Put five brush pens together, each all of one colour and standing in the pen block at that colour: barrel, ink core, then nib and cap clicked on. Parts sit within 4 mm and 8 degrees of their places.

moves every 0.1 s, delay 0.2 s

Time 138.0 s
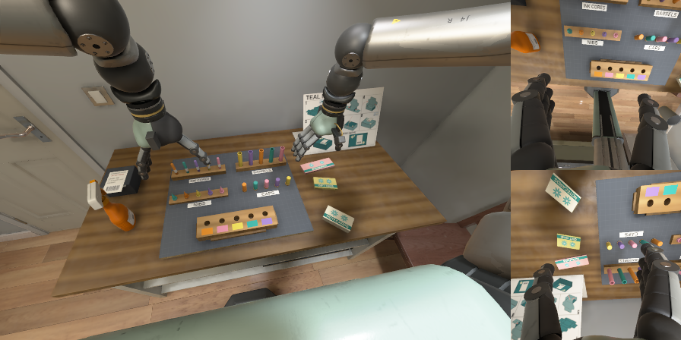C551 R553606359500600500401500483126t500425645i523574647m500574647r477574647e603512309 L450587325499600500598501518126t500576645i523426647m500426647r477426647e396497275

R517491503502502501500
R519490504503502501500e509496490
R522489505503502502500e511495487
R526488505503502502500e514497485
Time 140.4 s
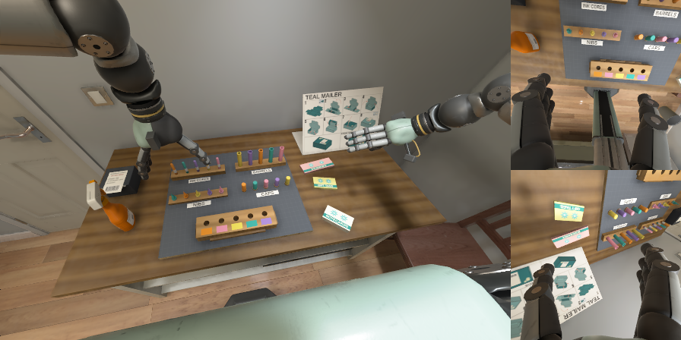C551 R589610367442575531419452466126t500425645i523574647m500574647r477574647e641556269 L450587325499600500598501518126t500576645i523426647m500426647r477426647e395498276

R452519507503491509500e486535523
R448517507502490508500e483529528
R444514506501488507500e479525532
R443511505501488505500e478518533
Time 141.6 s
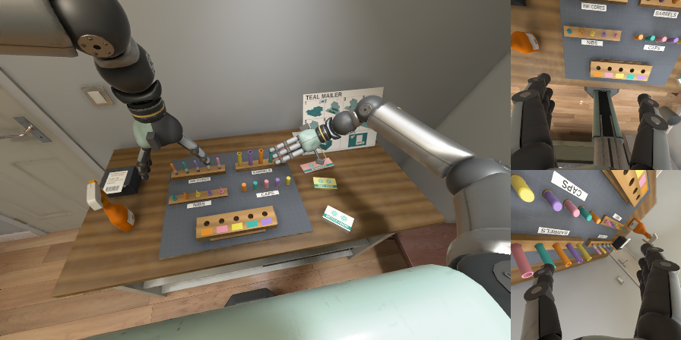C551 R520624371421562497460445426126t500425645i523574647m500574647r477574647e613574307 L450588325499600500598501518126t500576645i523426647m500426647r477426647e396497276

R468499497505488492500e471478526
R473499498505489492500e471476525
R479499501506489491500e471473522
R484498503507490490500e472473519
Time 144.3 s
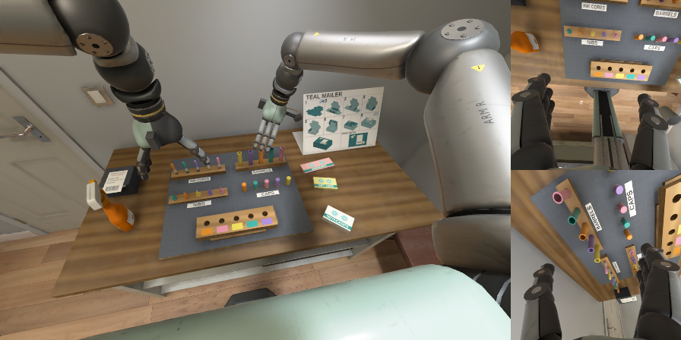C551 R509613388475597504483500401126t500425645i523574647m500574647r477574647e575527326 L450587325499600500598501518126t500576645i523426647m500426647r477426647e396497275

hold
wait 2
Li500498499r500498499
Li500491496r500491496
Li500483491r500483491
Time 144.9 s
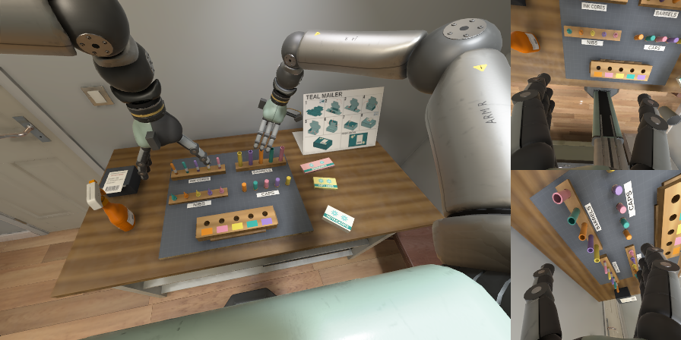C551 R509612387474597504483500401126t500425645i523574647m500574647r477574647e575526326 L450587325499600500598501518126t500576645i523426646m500426647r477426646e396497275

Li500481489r500481489
Li500481487r500481487
Li500486490r500486490
Li500492494r500492494
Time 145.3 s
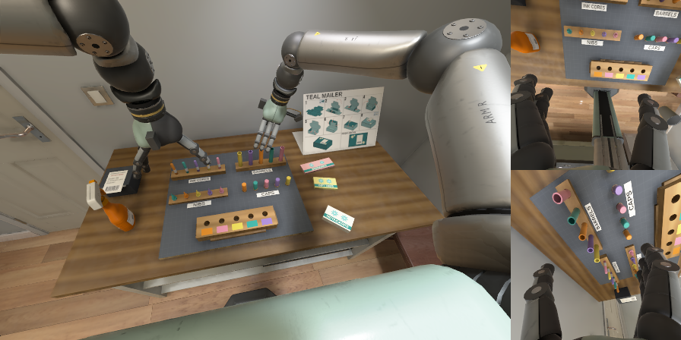C551 R509612387474597504483500401126t500425645i523574647m500574647r477574647e575526326 L450587325499600500598501518126t500576645i523409637m500426647r477409637e396497275

hold
Li500499499r500499499
Ri500502499r500502499
Ri500510496r500510496
Ri500517491r500517491
Ri500515492r500515492
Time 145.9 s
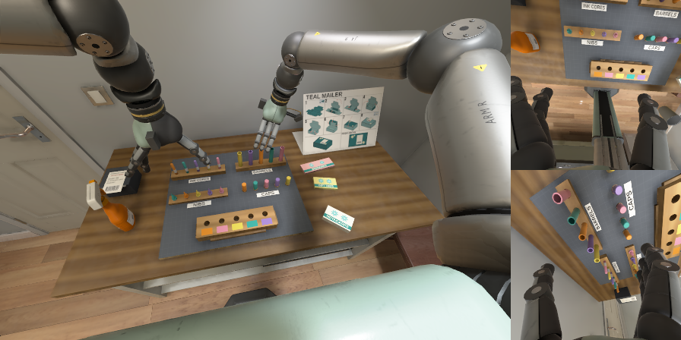C551 R509613387474597504483500401126t500425645i523575646m500574647r477575646e575526326 L450587325499600500598501518126t500576645i523397629m500426647r477397629e396497275

Ri500516490r500516490
Ri500515489r500515489
hold
hold
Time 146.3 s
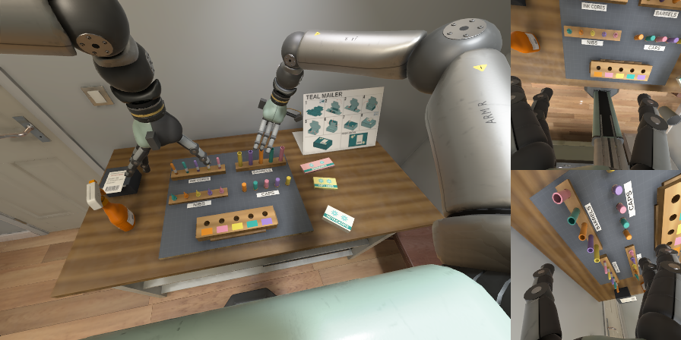C551 R509613387474597504483500401126t500424645i523595635m500574647r477595635e575526326 L450587325499600500598501518126t500576645i523397629m500426647r477397629e396497275

Ri500503497r500503497
R500502500t500504500m500497500 L498501501500497500500t500497500m500504500
R500506503t500507500m500493500 L494504507499493499500t500493500m500507500
R499512508499499500500t500510500m500491500 L489508512499488498500t500490500m500509500
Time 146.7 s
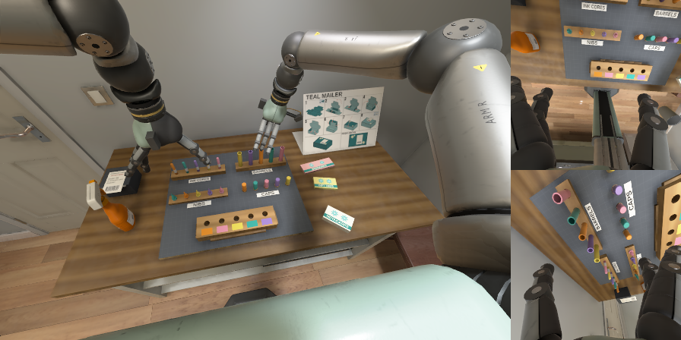C551 R509613387474597505483500401126t500425645i523600631m500574647r477600631e575526326 L450587325499600500598501518126t500575645i523397629m500426647r477397629e396497275

R497518513498499500500t500510500m500490500 L486510516499484498500t500489500m500510500
R496522515t500509500m500490500 L484511518498483498500t500491500m500510500
R497522515499500500500t500508500m500489500 L484511518498483498500t500492500m500511500
R498518511499500501500t500506499m500489499 L485511518499482498500t500494500m500511500
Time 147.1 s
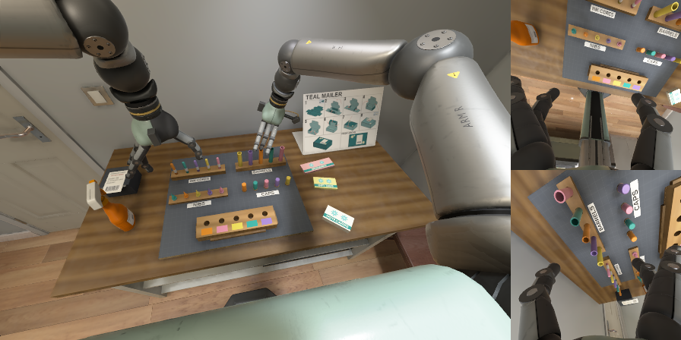C551 R508619392474597502484498401109t500436645i523600632m500562647r477600632e570530328 L445591331502600498593499537108t500564646i523397629m500438647r477397629e395501277

R499513506t500506499m500489499 L485511517499482498500t500494499m500511500
R501508502500500500500t500506500m500489500 L486511517499482497500t500494499m500511500
Rt500507500m500489500 L486510518499482497500t500493499m500511500
Rt500508500m500489500 L485511518499482498500t500492500m500511500
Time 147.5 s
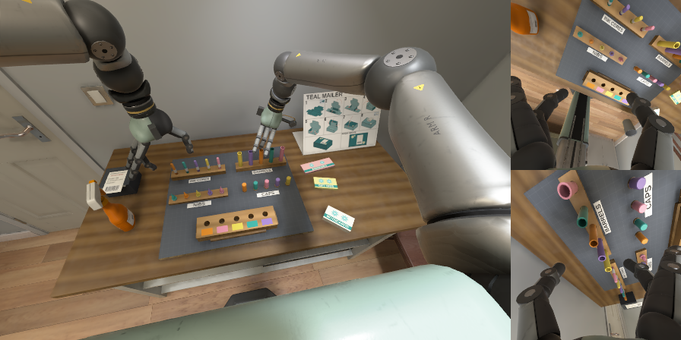C551 R508626397474596501484497401088t500443645i523600632m500549646r477600632e563536330 L439596339506600496580497560088t500557645i523397629m500451647r477397629e393506280

Rt500509500m500489500 L485512518499483498500t500491500m500512500
Rt500509499m500489500 L485511518499483498500t500491500m500512500
Rt500509499m500488500 L485511518499482498500t500491500m500512500
Rt500509500m500495500 L486511517499482498500t500491500m500511500
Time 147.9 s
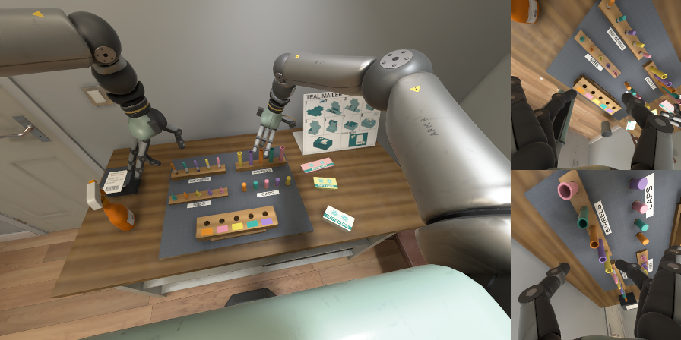C551 R508627397474597501484497401067t500451645i523600632m500536646r477600632e563537330 L432601347511599496561496579066t500548645i523397629m500465647r477397629e392512283

Rt500509500m500495500 L486511517499482498500t500491500m500506500
Rt500510500 L486510517499482498500t500490500m500504500e506511511
Rt500511500 L485511517498483498500t500489500
Rt500502500i500503498m500496499r500503498 L485510518499483498500t500488500
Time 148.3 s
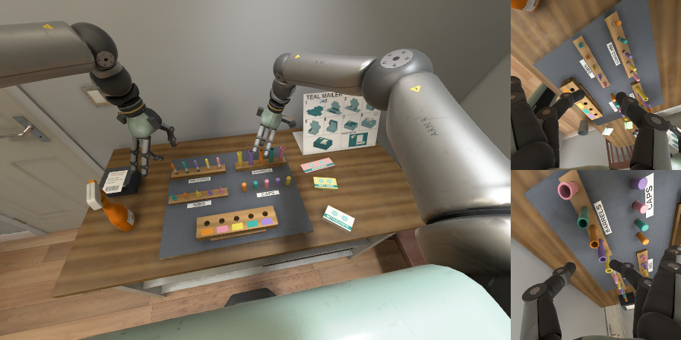C551 R508627397474597501484497401047t500462645i523600632m500527646r477600632e563537330 L425607356516599498534497594044t500537645i523397629m500476647r477397629e392519287

Rt500509498i500501499m500484495r500501499 L486511518499482498500t500498499i500501501m500505498r500501501
Rt500502500i500502498m500500501r500502498 L486511517499482497500t500491497i500504504m500516494r500504504
Rt500504500m500504501 L486511517499483497500t500497500i500501500m500499500r500501500
Rt500503501m500508502 L486511517499483498500t500496501i500499499m500495502r500499499
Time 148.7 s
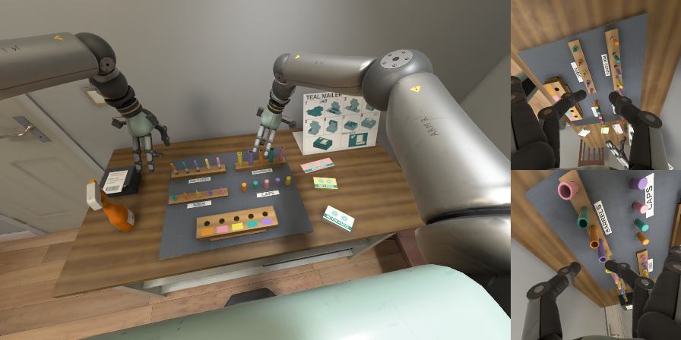C551 R508627397474597501484497401031t500469644i523601631m500518644r477601631e563537330 L420612364519598499512498599032t500529645i523398629m500479646r477398629e393523290

Ri500501499r500501499 L486512516499482498500t500500501i500498498m500495502r500498498
L487514515499482498500t500498500m500497501
L488515515499483498500
L489517513499483498500
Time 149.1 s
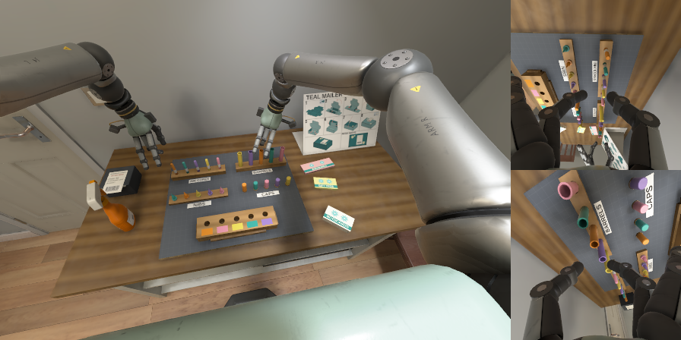C551 R508627397474597501484497401035t500472645i523602629m500525646r477602629e563537330 L413618373523597503482501598028t500526645i523398629m500479646r477398629e397532295

L491520510499482498500t500499500
L493520507499484498500m500499500
R500499498 L496517503499487499500
L499511500499491499500
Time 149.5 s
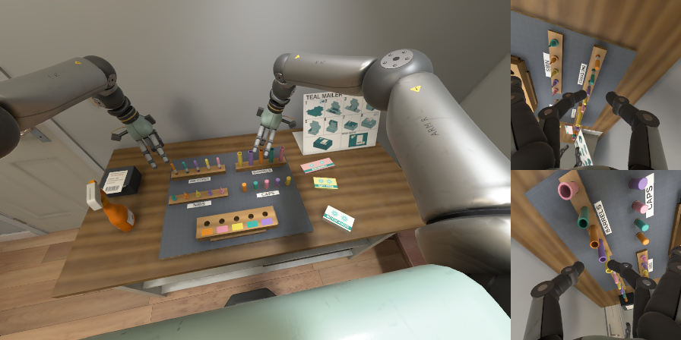C551 R508627397474597501484497401035t500473645i523603629m500525646r477603629e563537330 L409626378525597507460504592028t500524645i523398629m500478647r477398629e400538298

hold
L501500497
hold
hold
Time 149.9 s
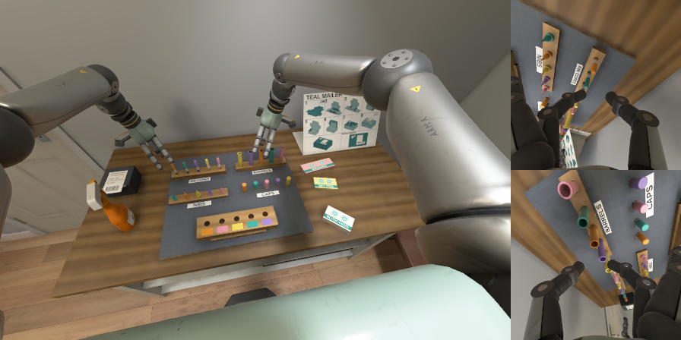C551 R508627397474597501484497401035t500473645i523603629m500525646r477603629e563537330 L408630379525596508451506587029t500524645i523398629m500478647r477398629e400543299

hold
hold
L503499496
hold
L502498496
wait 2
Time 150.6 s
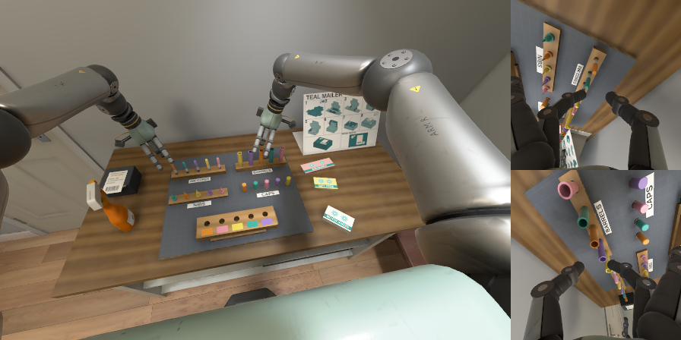C551 R508627397474597501484497401035t500473645i523603629m500525646r477603629e563537330 L408630379525596508451505587029t500524645i523398629m500478647r477398629e399543298

R501500498 L501501498
R501507499 L502508497
R500514499 L504516496
R499521498 L505524496
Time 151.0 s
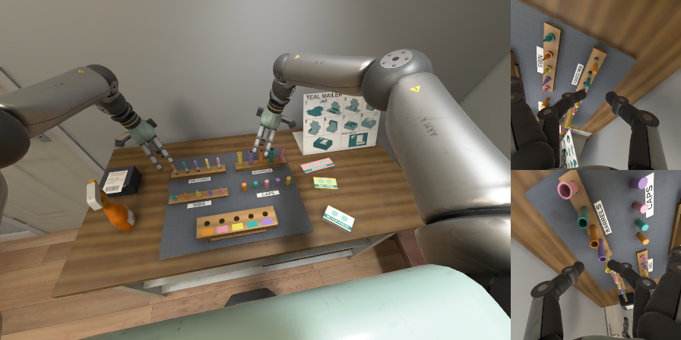C551 R508627397474597501484497401035t500473645i523603629m500525646r477603629e562538330 L408630379525596508451505587029t500524645i523398629m500478647r477398629e399543298

R499524498 L505528496501499500500
R500521498 L504524495
R500513498 L502515496
L502506497
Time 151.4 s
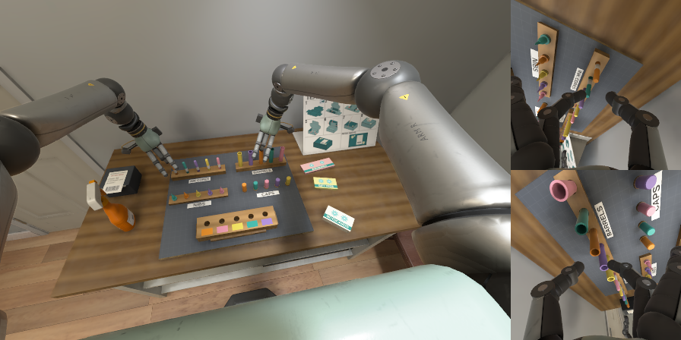C551 R507637397474597501485496401035t500473645i523603629m500525646r477603629e561544331 L410641378525596509450505587029t500524645i523398629m500478647r477398629e398549298

R501501498 L502501497
hold
hold
R500505498t500502500m500499500
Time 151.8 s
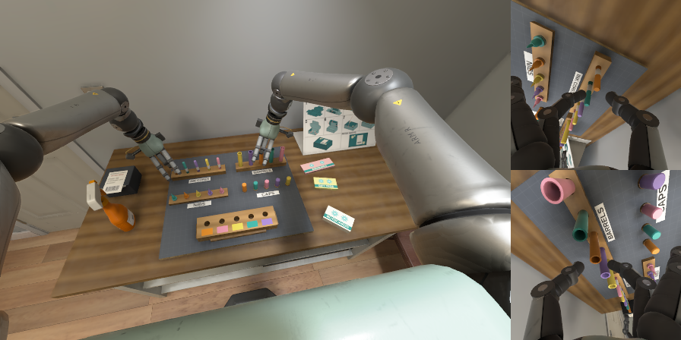C551 R507639397474597501485497401035t500473645i523603629m500525646r477603629e561545331 L410644377525596509450505587029t500524645i523398629m500478647r477398629e398551298

R500510497t500505500m500496500
R501513497t500505500
R501512498t500505500m500496500
R501508498t500505500m500496500
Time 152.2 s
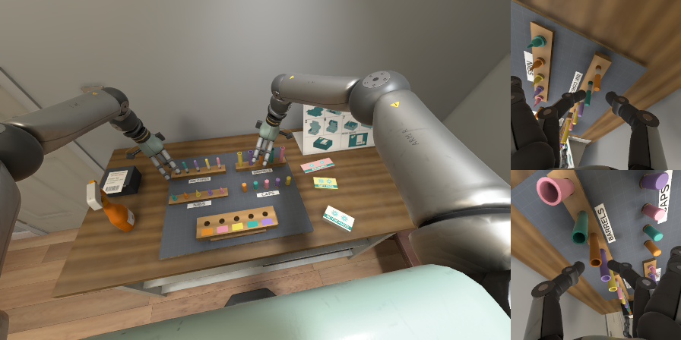C551 R507642397474597501485497401032t500474645i523603629m500524646r477603629e560546331 L410644377525596509450505587029t500524645i523398629m500478647r477398629e398550298

R501504498t500505500m500496500
Rt500505500m500496500
Rt500505500m500496500
Rt500505500m500496500
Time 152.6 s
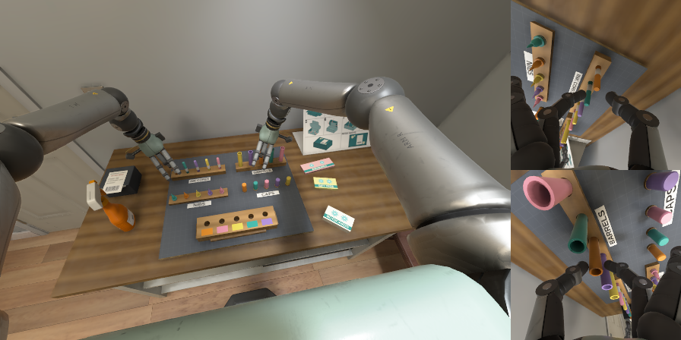C551 R507646397474597501485497401022t500480645i523603629m500520646r477603629e559549331 L410644377525596509450505587029t500524645i523398629m500478647r477398629e398550298

R501498498t500503500m500496500
R501492498t500503498i500499501m500495498r500499501
R501483498t500507497i500494505m500489496r500494505
R500472497t500510495m500484493
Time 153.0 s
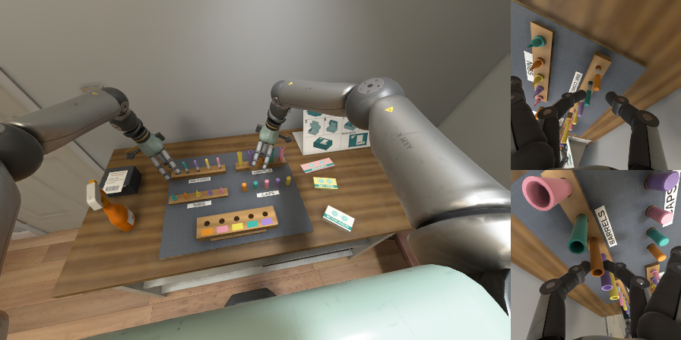C551 R507646396474597501485497401015t500484645i523603629m500517647r477603629e560548331 L410644377525596509450505587029t500524645i523398629m500478647r477398629e398550298

R498465494t500510496i500494505r500494505
R493467487t500510496i500494505m500484494r500494505
R488474479i500494505r500494505
R482484470i500493505r500493505
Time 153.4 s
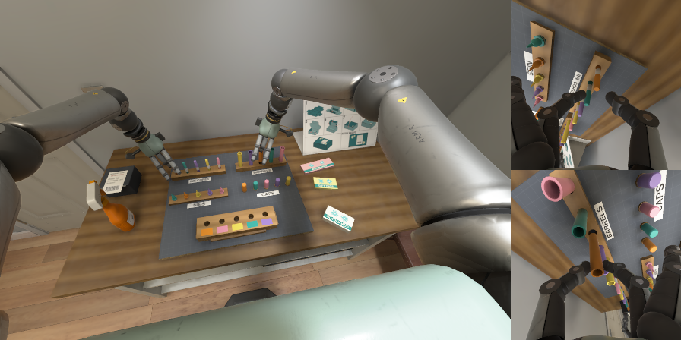C551 R506636396474596501484497401013t500485644i523597634m500516646r477597634e562542330 L410644377525596509450505587029t500524645i523398629m500478647r477398629e398550298

R477491462i500494504r500494504e507491498
R473497456e503495499
R472498456i500496502r500496502e500499500
R471499455e498500500
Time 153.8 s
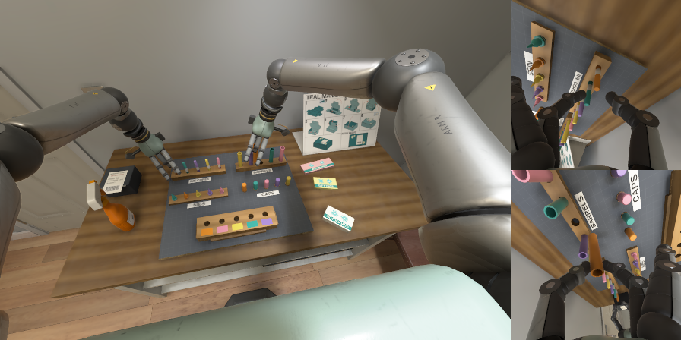C551 R497628382474597501484497401013t500485644i523589640m500516646r477589640e568535329 L410644377525596509450505587029t500524645i523398629m500478647r477398629e398550298

R471499454i500496502r500496502
R471499454i500495502r500495502
R472499455
R472499455i500495502r500495502
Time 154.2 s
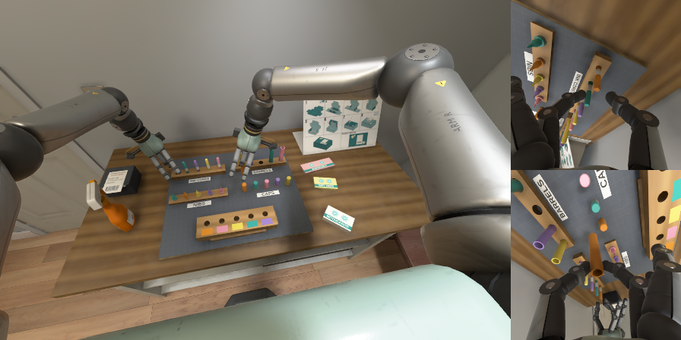C551 R486628365474597501484497401013t500485644i523585642m500516646r477585642e568535329 L410644377525596509450505587029t500524645i523398629m500478647r477398629e398550298

R472499455
R472499455
R472500455
R472500454e472500500
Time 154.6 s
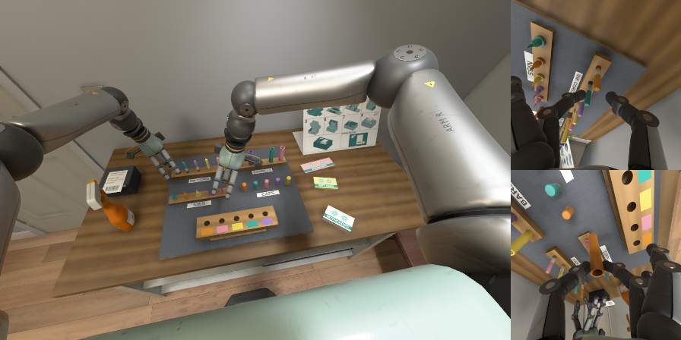C551 R474628346474597501484497401013t500485644i523580644m500516646r477580644e562536330 L410644378525596509450505587029t500524645i523398629m500478647r477398629e398550298

R473500456
R475504460
R480509466
R488511478499500501500
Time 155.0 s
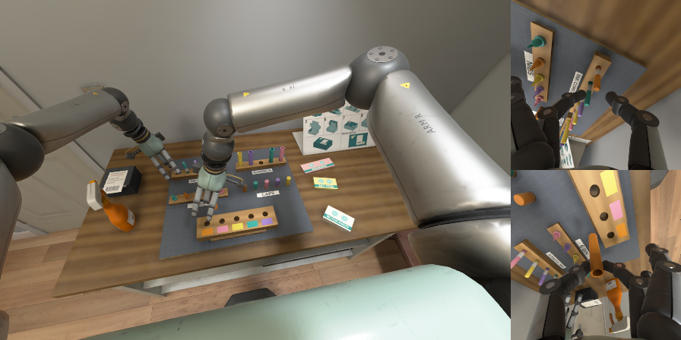C551 R460629325474597501484497401013t500485644i523579644m500516646r477579644e548537330 L410644378525596509450505587029t500524645i523398629m500478647r477398629e398551298

R495512489
R500508497
R501502499
hold
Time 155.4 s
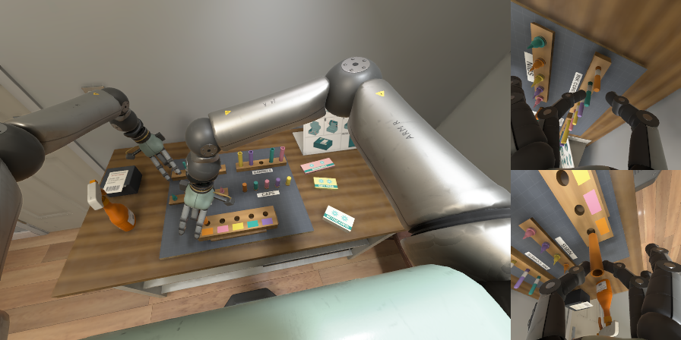C551 R455633317474597500484496401013t500485644i523579644m500516646r477579644e544540330 L411644378525596509450505587029t500524645i523398629m500478647r477398629e399551298

hold
hold
hold
R502499500
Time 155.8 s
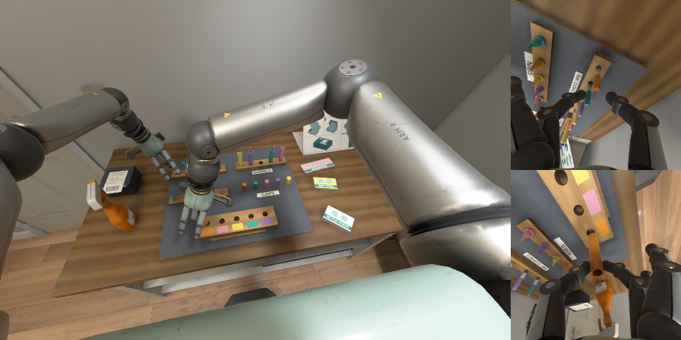C551 R455634317474596500484496401013t500485644i523579644m500516646r477579644e543541330 L410644378525596509450505587029t500524645i523398629m500478647r477398629e398551298

R503499500
hold
hold
hold
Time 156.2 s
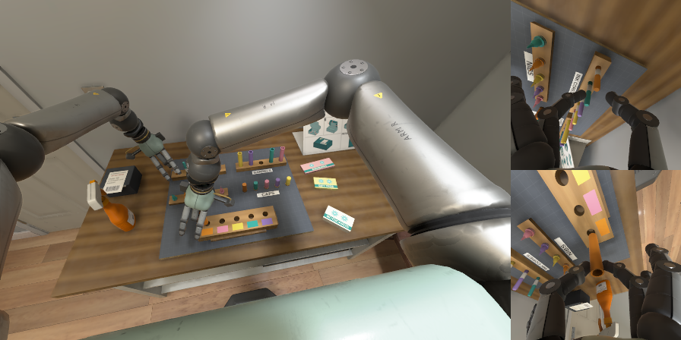C551 R455634317474596500484496401013t500485644i523579644m500515646r477579644e544541329 L410644378525596509450505587029t500524645i523398629m500478647r477398629e398551298

R502500502499500500500 L501504498t500497500m500503500
R503500505497500500500 L501508499t500496500m500505500
R503503504 L502510499t500496500
R502505501 L502509499t500496500m500505500
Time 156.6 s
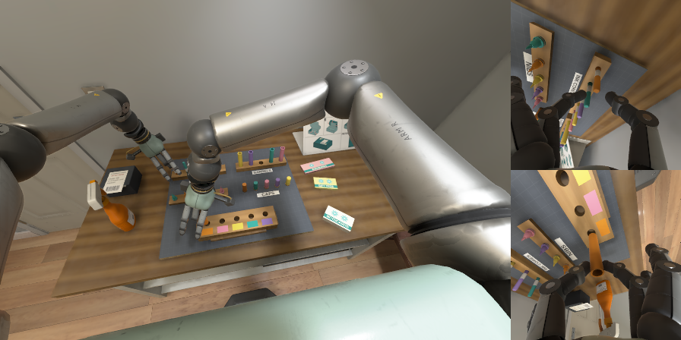C551 R456634318474597498484494401013t500485644i523579644m500516646r477579644e545541330 L410646378525596509450505586025t500522645i523398629m500480647r477398629e399552299

R501509499 L501506498t500496500m500505500
R501510499500501500500 L501503497t500496500m500505500
R501507498500508500500 Lt500496500m500505500
R501504499500515500500 L502499498t500496500m500505500
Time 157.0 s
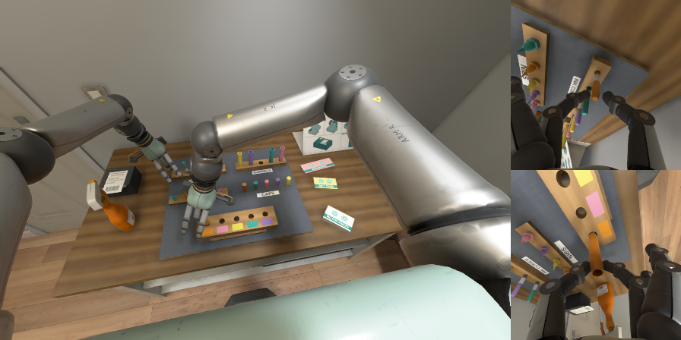C551 R456638319474596498484493402013t500485644i523579644m500515646r477579644e544544330 L410649378525596509450505586015t500518645i523398629m500485647r477398629e400554299

R501502498500518500500e495503499 Lt500496500m500505500
R502503498501517500500 Lt500498500m500502500
R501501499501511500500 Lt500497499i500501501m500506497r500501501
Lt500493497i500505504m500512494r500505504
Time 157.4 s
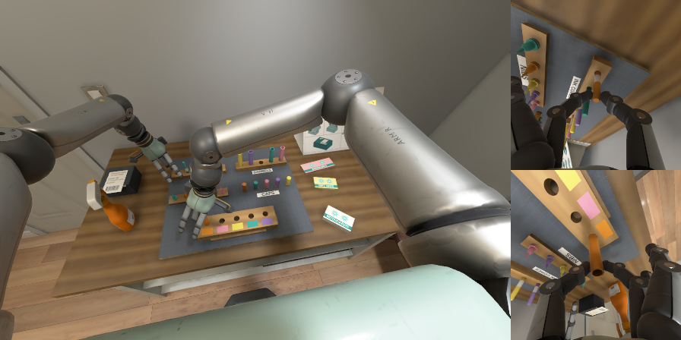C551 R456639319474597503464493407013t500485644i523579644m500516646r477579644e543544330 L410649378525596509450505587009t500515645i523398629m500489647r477398629e400553299

Lt500490496i500506505m500516492r500506505
Li500506505r500506505
Lt500490496i500506505r500506505
Li500507505r500507505
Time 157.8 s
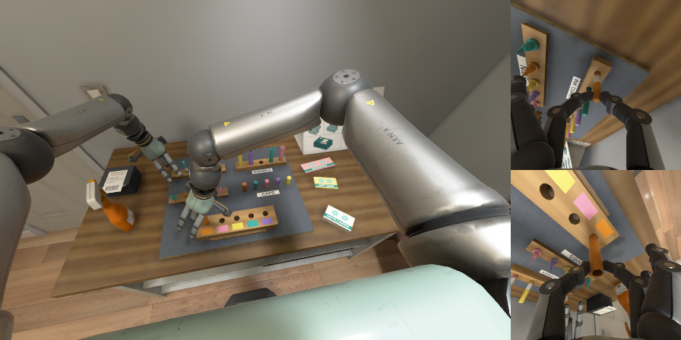C551 R456639319474597505458494410013t500485644i523579644m500516646r477579644e543545330 L410649378525596509450505586007t500515645i523402633m500490646r477402633e400554299

Li500507505r500507505
L502498498i500507504r500507504
Li500507504r500507504
Li500507504r500507504
